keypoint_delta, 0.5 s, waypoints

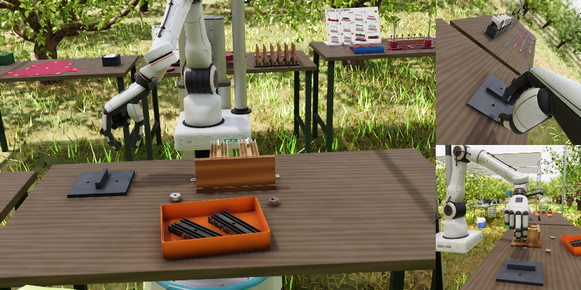R -314 529 1509, 1 100 0, -100 1 0, 32, tips 21 40 177, 34 93 178, 9 93 178, -14 57 94, -30 55 85. Base. Camera 667, -2 34 94, 100 5 0

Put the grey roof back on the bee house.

R415568500493501498502500499t500502500i500500500m501500501r500501500l500500500 B500500500
